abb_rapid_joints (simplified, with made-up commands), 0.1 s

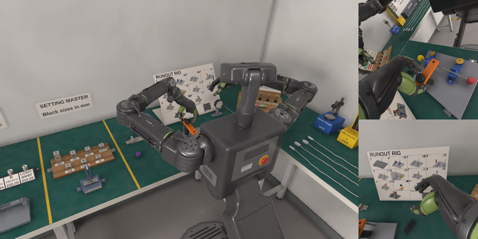R joints 104 75 -93 118 79 -48 79, 501 -231 202, 17 62 -76, 96 -26 0, 45, tips 15 17 124, 24 76 126, 6 76 126, -10 40 66, -21 39 60. L joints 98 24 -93 89 130 -72 -62, 411 -6 130, -1 1 -100, 52 85 0, 39, tips 16 -19 124, 24 -73 125, 6 -73 125, -10 -41 60, -22 -40 56. Torso joints 369. Base. Camera -506 581 882, 71 -42 -57, -49 -87 2
T_ROB_R: MoveAbsJ [104.5,75.1,-93.2,118.4,78.6,-48.5,79.5], v10, fine, tool0;
T_ROB_R: g_MoveTo 44.6;
T_ROB_R: Set_thumb [15.2,16.7,124.3];
T_ROB_R: Set_index [23.8,76.3,125.7];
T_ROB_R: Set_middle [6.1,76.3,125.6];
T_ROB_R: Set_ring [-9.6,40.0,65.9];
T_ROB_R: Set_little [-21.1,38.7,59.9];
T_ROB_L: MoveAbsJ [98.2,24.2,-92.5,89.1,129.6,-72.0,-61.6], v10, fine, tool0;
T_ROB_L: g_MoveTo 39.0;
T_ROB_L: Set_thumb [15.6,-19.4,124.5];
T_ROB_L: Set_index [24.3,-73.4,125.4];
T_ROB_L: Set_middle [6.1,-73.4,125.3];
T_ROB_L: Set_ring [-9.9,-41.4,60.5];
T_ROB_L: Set_little [-21.6,-39.7,55.7];
Set_torso [368.6];
Set_base [0.0,0.0,0.0];

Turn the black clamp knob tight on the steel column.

T_ROB_R: MoveAbsJ [104.5,75.1,-93.1,118.4,78.6,-48.5,79.4], v10, fine, tool0;
T_ROB_R: g_MoveTo 44.9;
T_ROB_R: Set_thumb [15.3,16.6,124.3];
T_ROB_R: Set_index [23.8,76.1,125.7];
T_ROB_R: Set_middle [6.0,76.8,125.2];
T_ROB_R: Set_ring [-9.7,40.0,65.8];
T_ROB_R: Set_little [-20.8,38.6,60.0];
T_ROB_L: MoveAbsJ [103.1,30.2,-97.9,100.5,122.2,-55.7,-37.4], v500, fine, tool0;
T_ROB_L: g_MoveTo 38.6;
T_ROB_L: Set_thumb [15.1,-20.3,124.4];
T_ROB_L: Set_index [24.3,-73.5,125.3];
T_ROB_L: Set_middle [6.1,-73.6,125.3];
T_ROB_L: Set_ring [-9.9,-39.3,64.2];
T_ROB_L: Set_little [-20.9,-39.3,57.7];
Set_base [0.0,0.1,0.0];
